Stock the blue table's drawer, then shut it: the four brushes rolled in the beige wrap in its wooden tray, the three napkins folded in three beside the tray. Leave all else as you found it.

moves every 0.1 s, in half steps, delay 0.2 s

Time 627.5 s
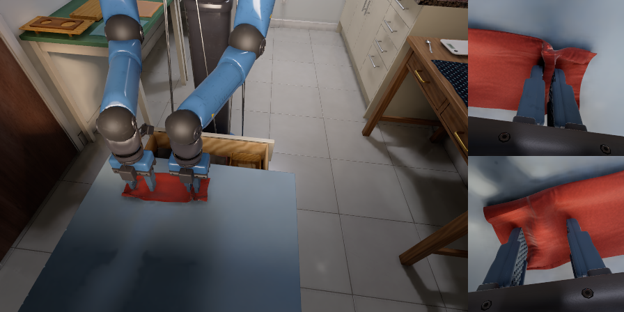C550 R443647349500600499599500490045e429576427 L478647348500600499599500490010e513576419

R506510499502500500495
R506510499
R506508501500500498495
R506508501
R506508499500500498494
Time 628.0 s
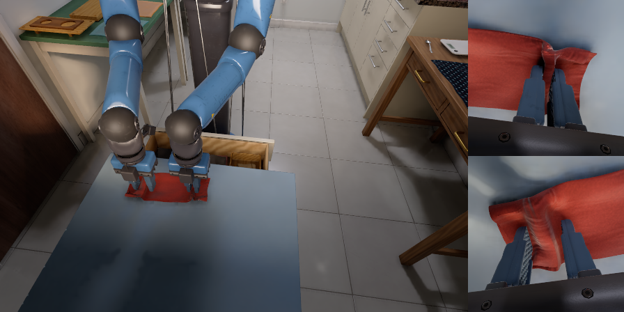C550 R444647349500600499599500490030e429575426 L478647348500600499599500490010e513576419

R506508499
R506508499502500498495
R506508499
R506508499500500500495
R506508499
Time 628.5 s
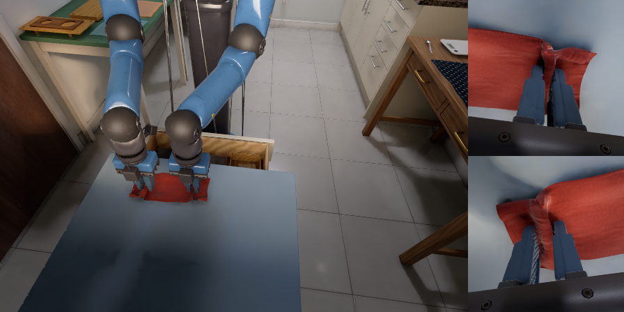C550 R445647349500600500599500490019e430575426 L478647348500600499599500490010e513576419

R506508501500500498495
R508508501
R508508499502500498497
R506508499
R506508499500500500497
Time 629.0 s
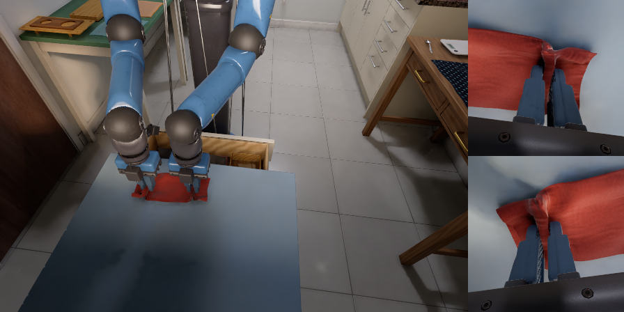C550 R447647348500600500599500490011e430575425 L478647348500600499599500490010e513576419

R506508499
R506508499500500498497
hold
R504510502
hold
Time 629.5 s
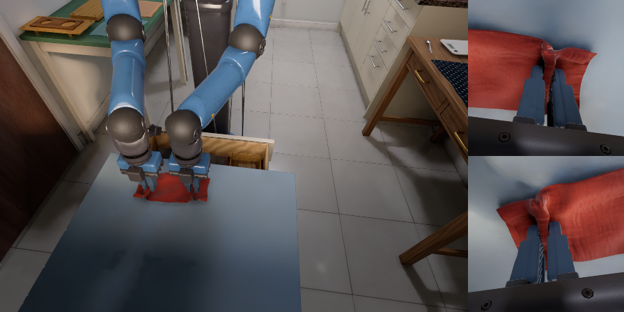C550 R448647348500600499599500490010e431575425 L478647348500600499599500490010e513576419

hold
hold
R500494504 L500492502
R501478506502500500500 L500476504
R502466504502500500500 L500466504
R503466508 L501466508502500500500
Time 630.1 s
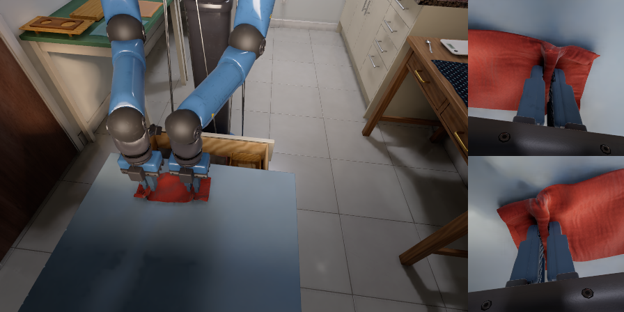C550 R448646349500600500599500490010e431576426 L478646348500600500599500489010e514576420

R502470516 L502470514
R502476522 L502476520
R503480524 L503480524
R503482526 L503480524
R503484528 L503484528
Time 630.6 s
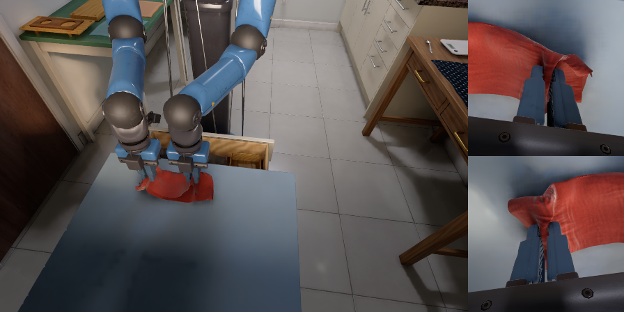C550 R449638352500600500599500490010e430577431 L479638352500600501599500489010e515578423

R503484528 L503486530
R504490534 L504492534
R504496540 L504496536
R505500542 L504500540
R505502542 L504500540
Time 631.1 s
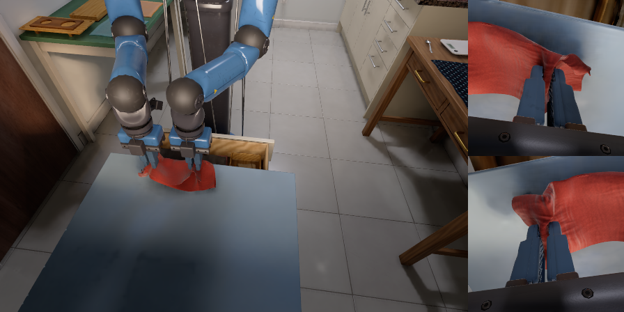C550 R450634361500600500599500490010e429580439 L480634360500600500599500489010e518580431

R503504544 L505502542
R503502544 L505502542
R505502544 L505502542
R505502544 L505502542
R505502544 L505502542
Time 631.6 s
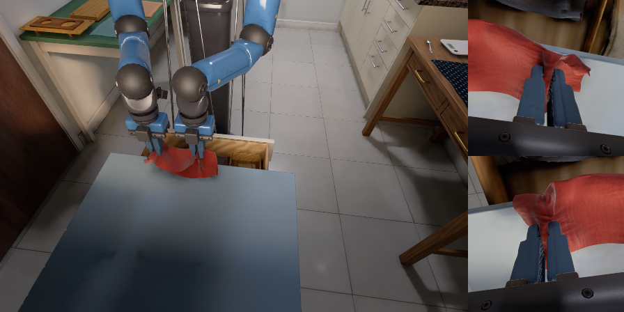C550 R451634373500600500599500490010e426582450 L481634371500600500599500490010e522583440

R505502542 L504504540
R504504540 L502506538
R504508538 L502508536
R504516532 L504514532
R503522526 L503520524
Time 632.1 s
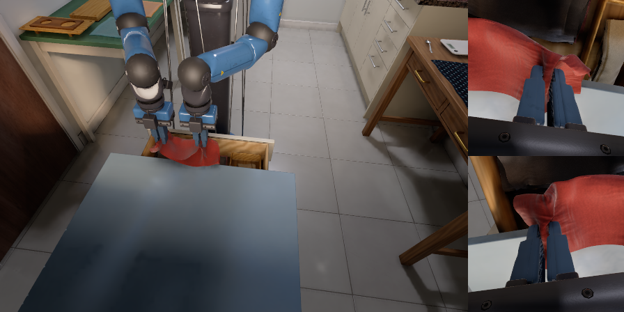C550 R452635384500600500599500490010e423583460 L482635382500600500599500489010e527583448

R502526520 L502526518
R502528518 L502530518
R502530516 L502532516
R502532514 L502532514
R501534510 L501534510
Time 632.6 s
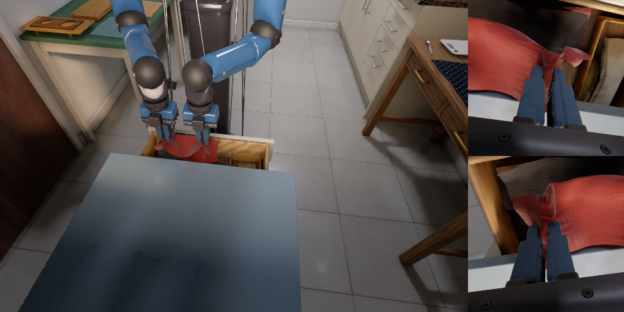C550 R453642391500600500599500490010e422584464 L483642388500600501599500490010e530584452

R501538508 L501536508
R500540504 L500538504
R500540502 L500540502
R500538502 L500540502
R500538502 L500538502
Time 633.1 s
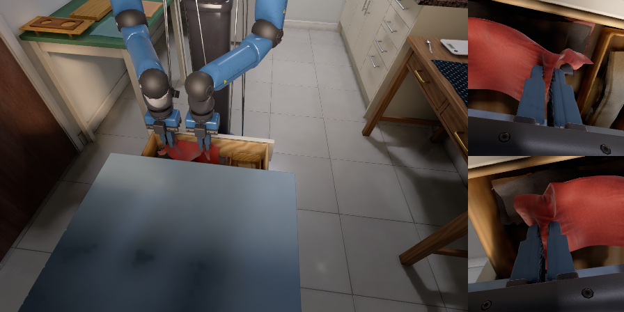C550 R453653393500600500599500490010e421584465 L483652390500600501599500490010e531584453

R500538502 L500536502
R500536502 L500536502
R500534502 L500534502
R500532502 L500532502
R500528504 L500528504
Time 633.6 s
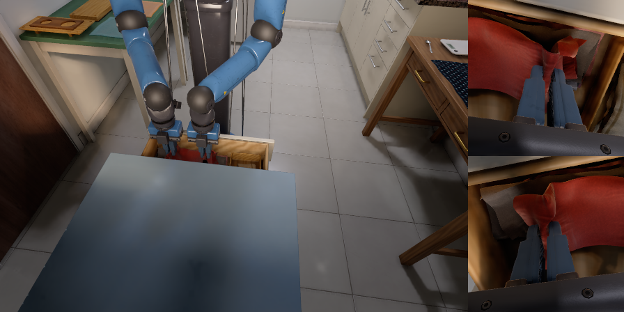C550 R453664393500600501599500490010e422584464 L483664391500600501599500489010e530584452

R503524506 L503526506
R503522506 L503522506
R501522506 L501520506
R501520506 L501520506
R500518504 L501518506
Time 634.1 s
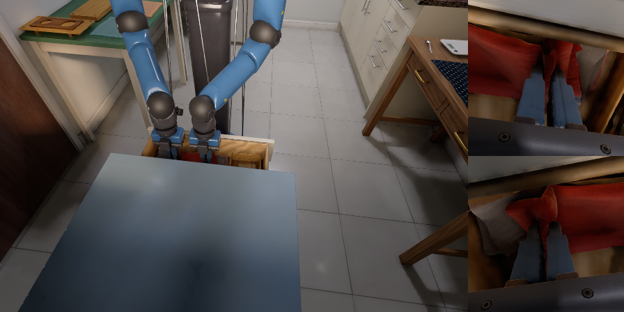C550 R453671394500600500599500490010e422584462 L483670392500600501599500489010e529584451

R500510504 L500510504500500502497
hold
hold
hold
hold
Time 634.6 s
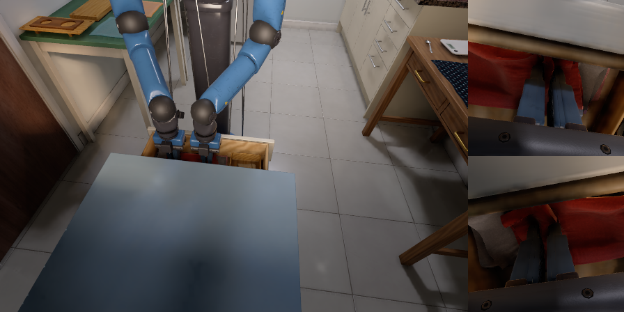C550 R453674395500600500599500490010e423584462 L483674393499600501599501490010e529584451

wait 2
R500502500 L500502500
R500504500 L500504500500500498500
R500506498 L500506498
R498508498 L500506498
R498506500 L500506500
R500506500 L500506500498500500500
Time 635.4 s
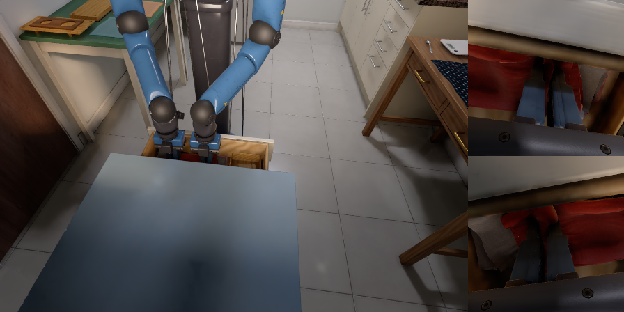C550 R453675395500600500599500490010e423584461 L483675393500600501599500490010e528584450

R500508500 L500506500
R500508498 L500506500
R500500500 L500500500
L500498500
hold
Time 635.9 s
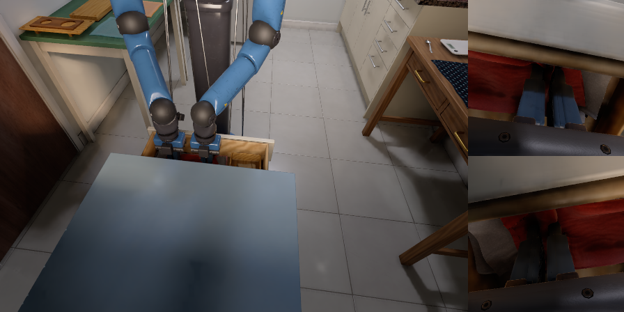C550 R453675395500600500599500490010e423583461 L483676393500600500599500490010e528584450

hold
hold
hold
hold
hold
L500502500
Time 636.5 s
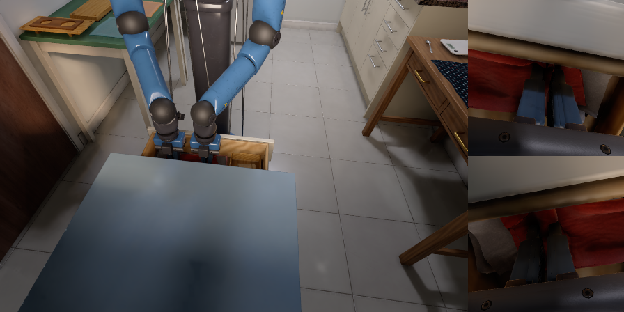C550 R453676395500600500599500490010e423584461 L483675393500600500599500490010e528584450

L500504500
L500504500
hold
R498500498500500500506 L500502500500500500506
hold
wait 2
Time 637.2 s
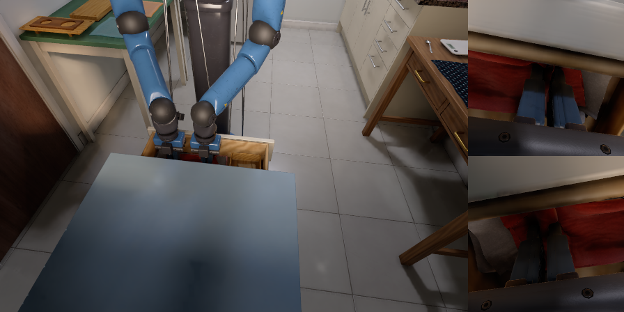C550 R453675395500600500599500490016e423584461 L483676393500600500599500489013e528584450

R500500500500500500507 L500500500500500500506
L502500500
R496502500500500500506 L506502499500500500507
R492502501 L508502499
R492502503500500500506 L508502499500500500506
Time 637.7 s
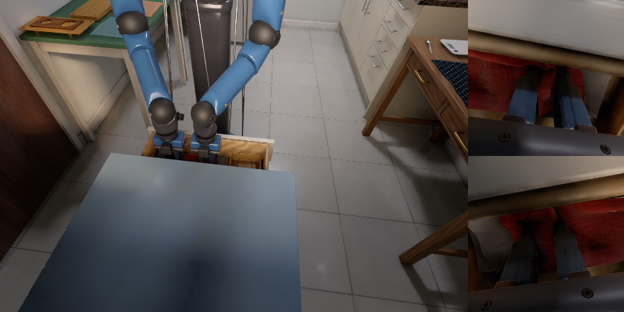C550 R453676395500600500599500490029e423584461 L484676393500600500599500489029e528584450

R492502503 L508504499
R492502501500500500507 L508502501500500500507
R492502501 L508502501
R490504503500500500506 L508504499500500498506
R490504503 L508504499
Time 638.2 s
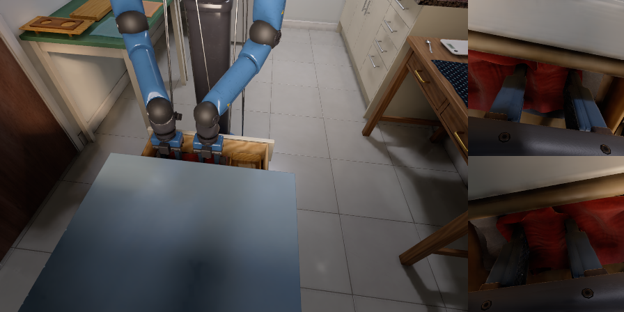C550 R451675395500600500599500490041e423584462 L486676392500600500599500489042e529584451

R492504503500500500507 L508502501500500500506
R492504503 L508502501
R490504501500500500507 L508502499500500500507
R490504503 L510502499
R490502503 L508502499
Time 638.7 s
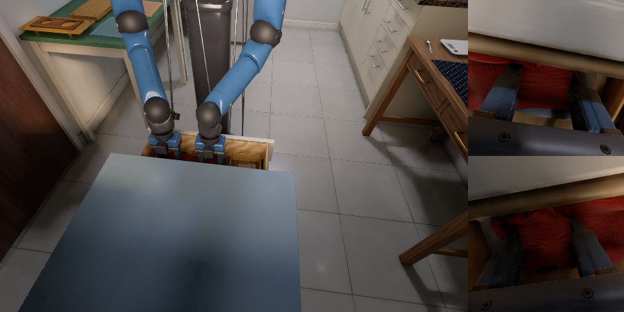C550 R449675395501600500599499490060e422584463 L488676392500600500599500489060e529584452

R490502503 L508502499
R490504503 L508502501
L506502501
hold
hold
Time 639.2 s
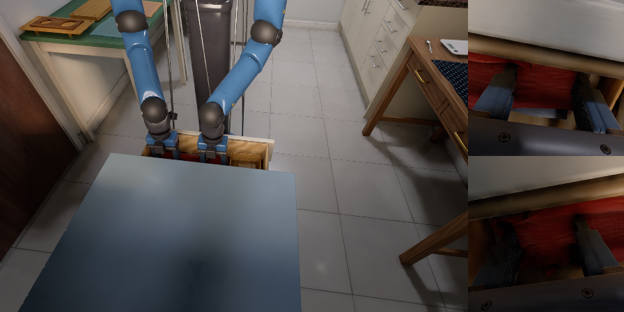C550 R447676396501600500599499490060e422584464 L489676392500600499599500489060e530584452

R498484502 L502486500
R500468502 L502470500502500498500
R500460500 L502460500
R500460500500500502500 L502458500
R500460500 L504458500
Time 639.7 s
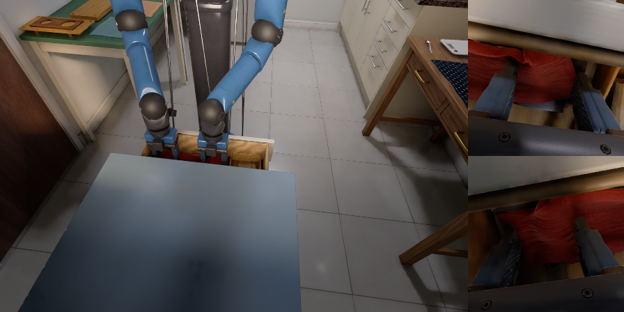C550 R447670396501600500599499490060e421584466 L490671392501600500599499489060e531584454

R502458500 L506458499
R500458500 L508458497
R498458500 L510456497
R496458500 L512456497
R494458501 L514456496500502500500
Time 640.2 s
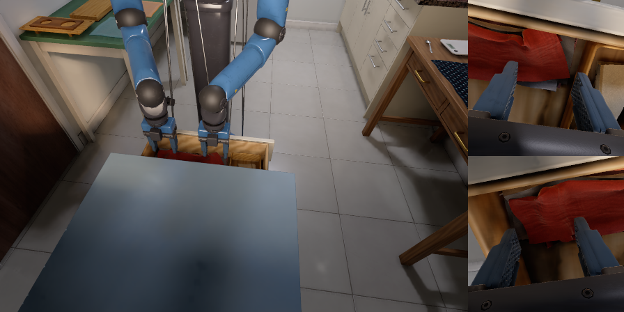C550 R447657396500600500599500490060e420583469 L492657392501600500599499489060e533583457

R486458500496496500500 L521456494494506501500
R475458497490490503500 L529458491490508499500
R469458495486488504500 L533458490488510499500
R468458498486488504500 L535458488486512500500
R468458498486490504500 L535458488486512500500
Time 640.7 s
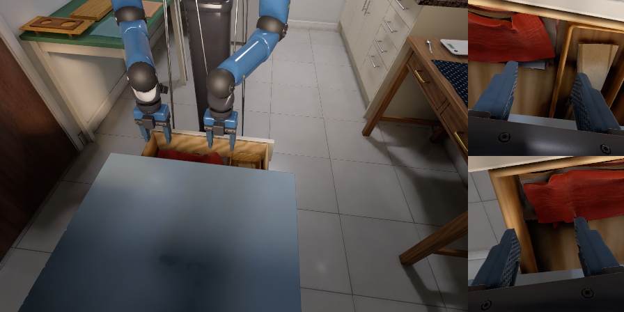C550 R441645395499600492600501497060e418583475 L499645389500600492598499482060e536583463

R467458496486490504500 L535458488486512500500
R467458494486488504500 L535458488486510500500
R469460495488490503500 L533462490488510499500
R480476498492494501500 L521476494492506499500
hold
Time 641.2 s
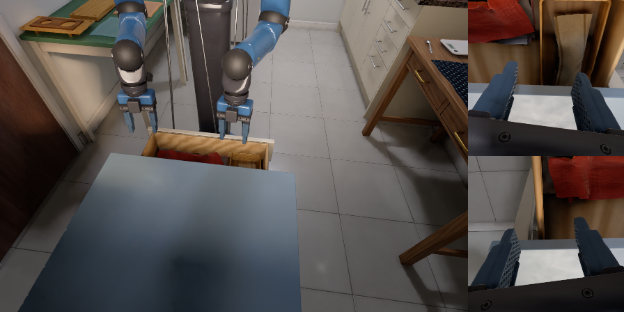C550 R433635394497598481600504506060e418581484 L508635386498598481596496473060e537581472

R500500500
hold
hold
hold
hold
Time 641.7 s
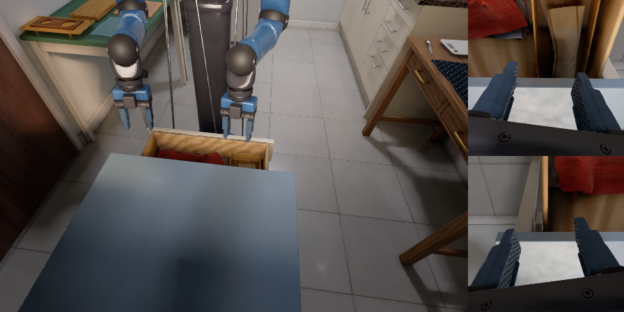C550 R432634394498598479600504506060e418581485 L509634386499598480596496473060e537581473

R502500502
hold
R500500500
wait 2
R516516500506504499494 L487514507506496501494
R532530502512510499500 L471530515512490501500
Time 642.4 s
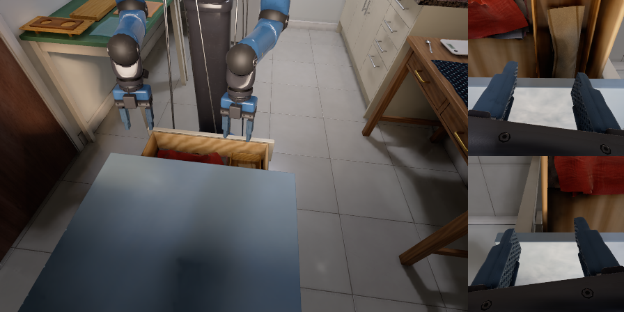C550 R432634394498598479600504506060e418581485 L509634386499598480596496473060e537581473

R536536502514512498500 L466536518512488501500
R536536502514510496500 L468536518514490500500
R538536500514510496494 L468536518514490500494
R536536502514512496500 L468534518514488500500
R534534502514512496494 L470534517512488503494
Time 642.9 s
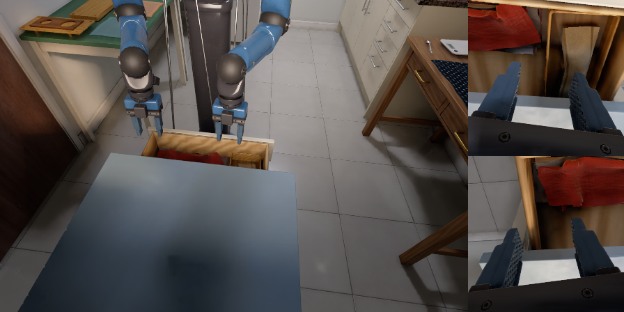C550 R441642395498600490600502498049e418583475 L501642390500600490598498481049e537582466

R534536502512510497500 L472536517512490503500
R530538501508506497494 L477538515508494501494
R524540501 L483540512
R522540500500500500494 L489540509500500500494
R522540500 L491540509
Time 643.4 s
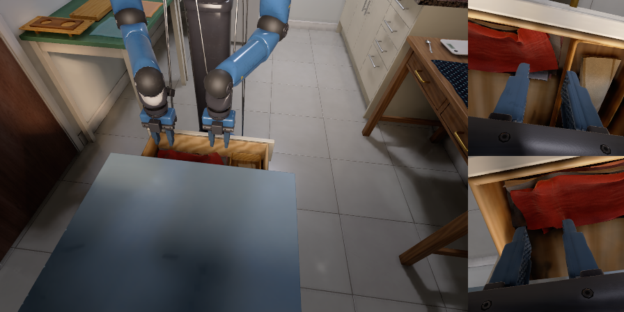C550 R450653395500600501599500490036e420583468 L494653395500600500599500489036e536583461

R520540500500500498494 L491540509500500500494
R520540500 L491542509
R518540500500500500494 L493540507500500502494
R516538500 L493538507
R512534501500500500494 L495534507500500500494
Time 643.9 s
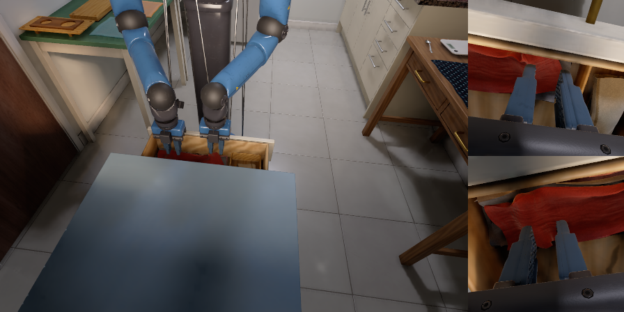C550 R456665395500600501599500490019e422584463 L491665397500600500599500489019e535583459

R506532499 L496530504
R504528500498500498496 L496528502500500500496
R502526500 L496526500
R500516500500500500497 L498516500500500500497
hold
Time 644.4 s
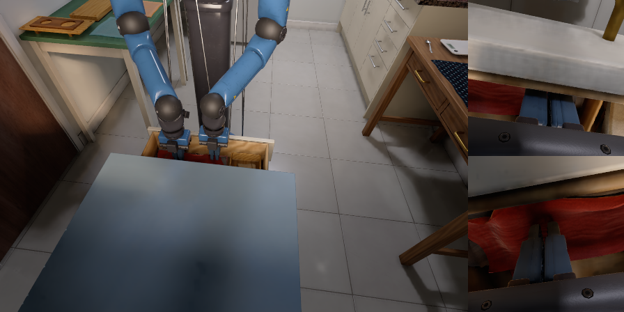C550 R458674395500600500599500490006e424583460 L490674398500600500599500489007e533583457

hold
hold
L500502502
R500502500
L500504500
hold
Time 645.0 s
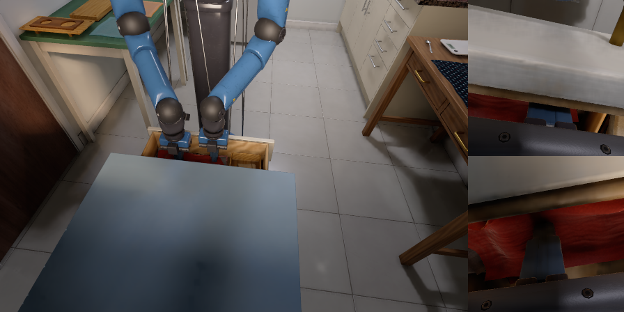C550 R458675395500600500599500490000e424583459 L490675398500600500599500489000e533583456

R500500500 L500504500
R500502500
L502502498
L508502497
R500500500 L510502497
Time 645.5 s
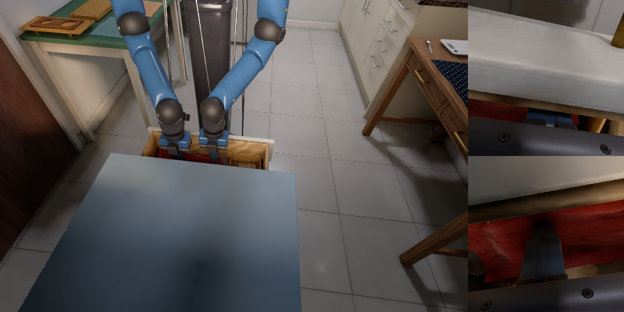C550 R458676395500600500599500490000e424583459 L490676398500600500599500489000e533583456

R500502500 L511502495
L513502494
L514504496
R500502500 L512504497
L511502495
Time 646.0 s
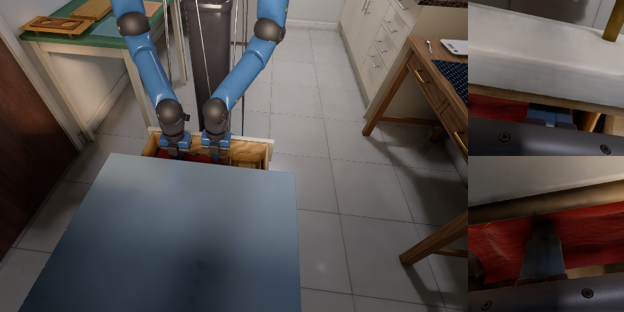C550 R458676395500600500599500490000e424583459 L492676397500600500599500489000e533583457

L513504494
L513504494
L514502496
L514504496
R500502500 L512504497
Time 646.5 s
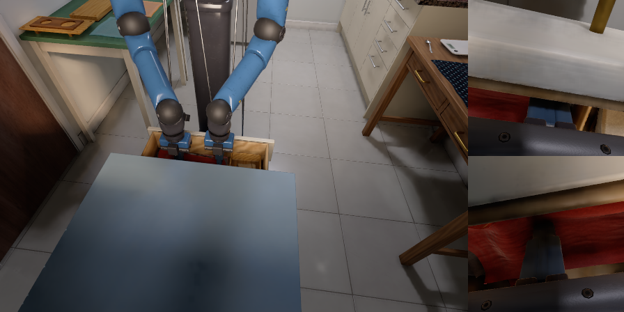C550 R458676395500600500599500489000e424583459 L495676396499600500599501489000e533583457

hold
hold
hold
L504486502
L504470502
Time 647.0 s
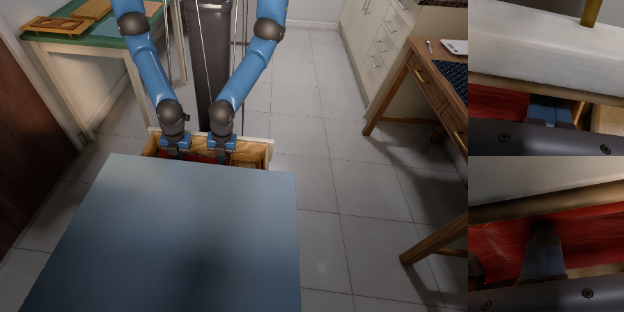C550 R458676395500600500599500489000e424583459 L496676395499600500599501489000e533583457

L504462500
L502458498
L504458496
L505458493
L507456493
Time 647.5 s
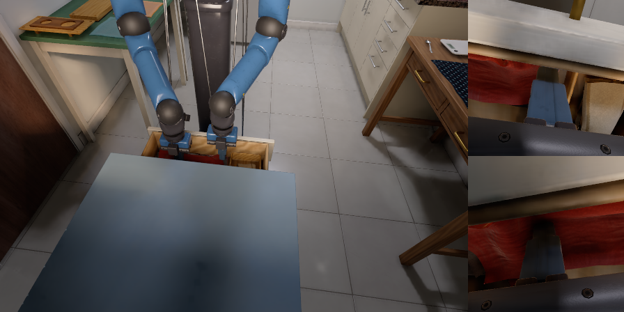C550 R458676395500600500599500490000e424583459 L497666395500600500599500489000e535583461

L509456491
L511456491
L513454491498502498500
L517450486492506499500
L522448483486512500500
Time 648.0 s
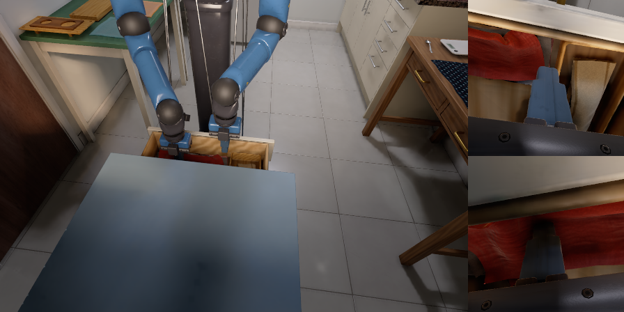C550 R458676395500600500599500490000e424583459 L500653393500600499599500489000e535583463

L526446481482514500500
L528444481482514500500
L528444481482516500500
L526448483482514500500
L515468488488508499500
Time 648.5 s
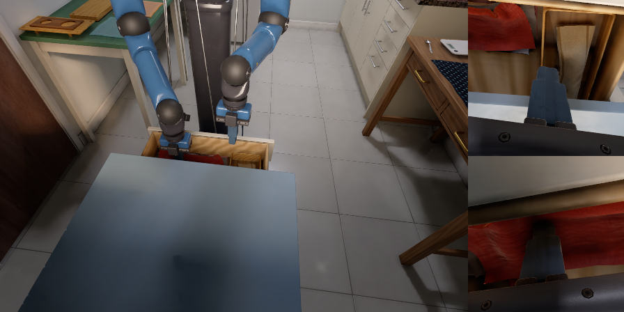C550 R458676395500600500599500490000e424583459 L507638388498599484597498476000e537581471

hold
L500500500
hold
L498502500502500500500
R500492502 L492508503508494499500
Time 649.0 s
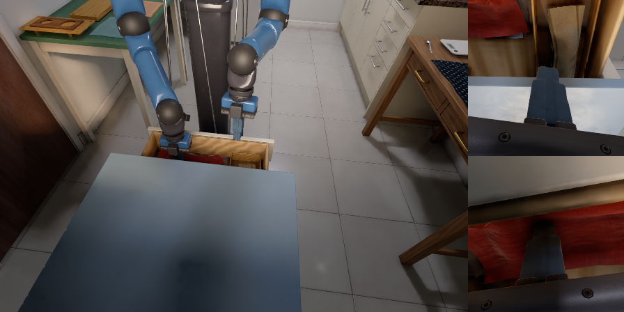C550 R458676395500600500599500490000e424583459 L509634386498598479596496473000e538580474

R500480502 L487514506516488500500
R500474500 L485516506518484500500
R498474498 L485518506518484500500
R498476498 L483518506520486500500
R498478498 L481518506518486500500
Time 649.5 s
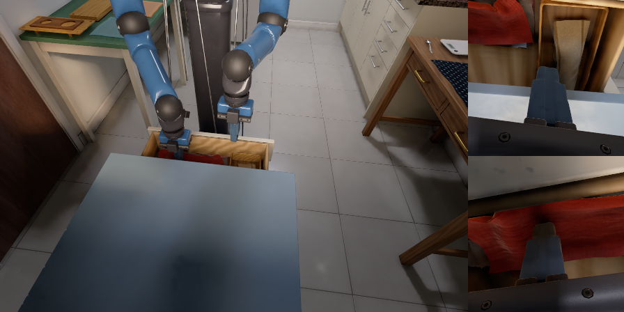C550 R458670395500600500599500490000e423584461 L505638388500600493599499484000e535582467

R493484495496500502500 L478520504510492501500
R487490491492500503500 L476520505
R485494490492500505500 L476520503
R483496488492500505500 L474522503
R483496488492500505500 L474522503
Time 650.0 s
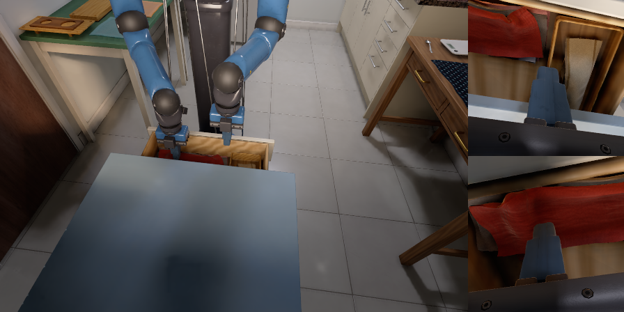C550 R456667393498600496599502490000e422584463 L500643389500600500599500489000e534583461

R483496488494500505500 L474522503
R482496486494498505500 L474522503
R482496486492498505500 L474522503
R483496490492500505500 L474522503
R483496490492500505500 L474522503
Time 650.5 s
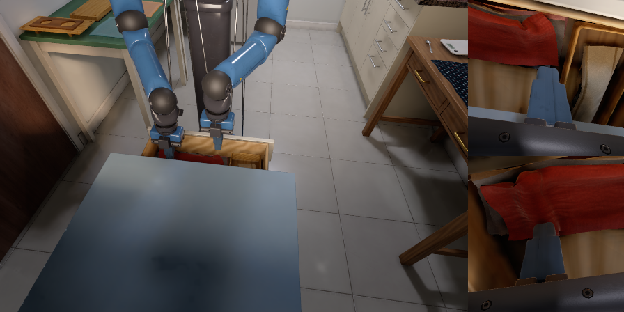C550 R451666390494599490599505490000e422584464 L492650389500600500599500489000e533583458

R485498488492500505500 L474520503
R487500487492500505500 L476522503
R489502491492500505500 L482524502
R491504493494500503500 L486526502
R493506493494500503500 L488526501
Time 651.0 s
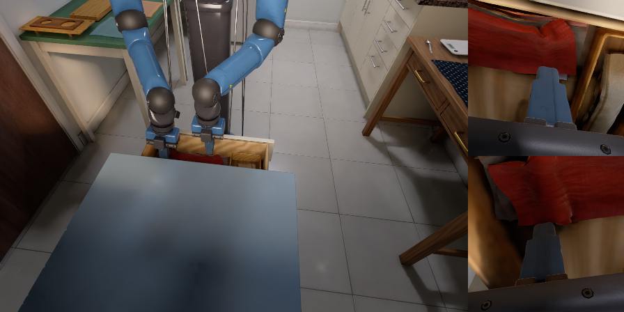C550 R447666386489598483599509490000e421584465 L486656390500600500599500489000e531583454

R493508493494498503500 L490526501
R495508492494498503500 L490528501
R495508492494500503500 L490528501
R495510492494500503500 L490528501500498500500
R495512494496500502500 L490528501
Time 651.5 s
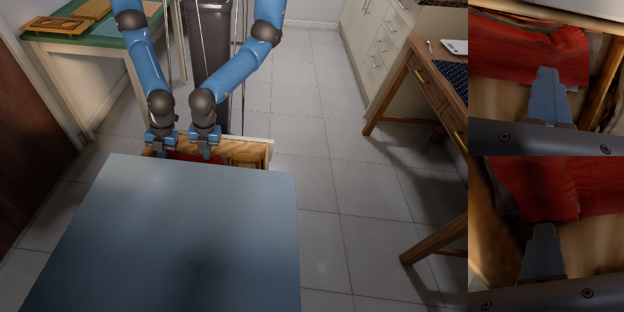C550 R445668384487597478599511490000e421584465 L483664391500600500599500489000e529584452

R498514496498500502500 L494530501
R498518498 L496530500
R500522500 L496532500
R500522500 L498530500
R500512500 L500518502
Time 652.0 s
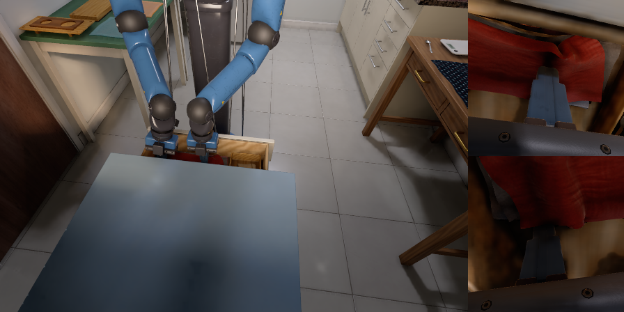C550 R444673383485596476599512490000e422584464 L481673391500600500599500490000e527583448

hold
L500500500
hold
L500500500
R500498500
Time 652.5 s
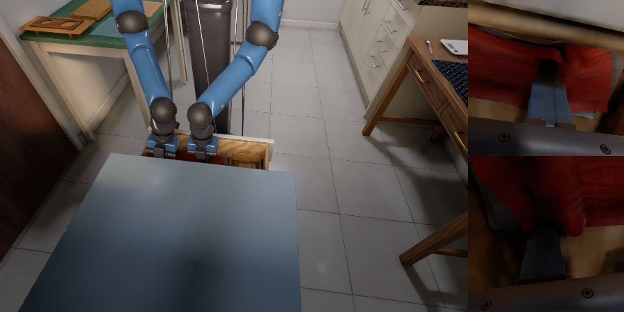C550 R444674383486596476599512490000e422584463 L481675391500600500599500490000e526583448

R500494498
R500492498498500500500
R500492498
R500494496
R499498494
R500504496
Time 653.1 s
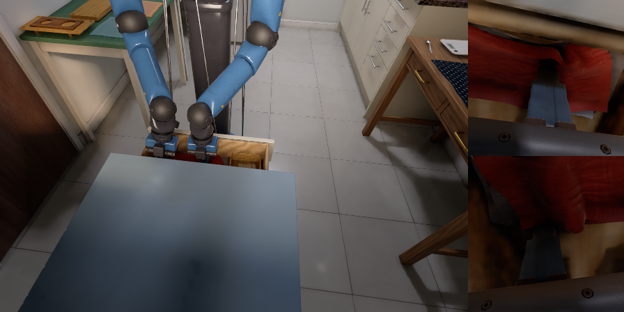C550 R444673383485596475599512490000e422584463 L481675391500600500599500490000e526583448

R500508498
R500510500
R500510500
hold
hold
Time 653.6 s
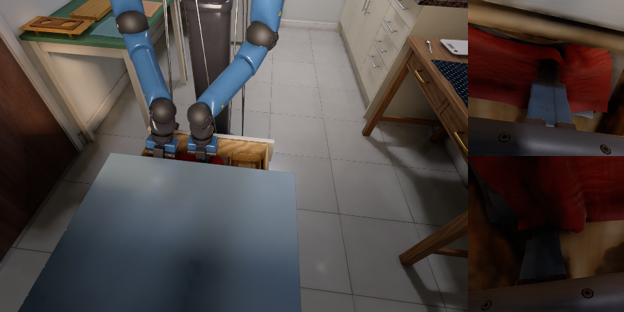C550 R444675382485596475599512489000e423584462 L481675391500600500599500490000e526583448

hold
R500500502
R500502502 L500502500
R500504500 L500504500
R500504500 L500504500
R500504500 L500504500
R500506500
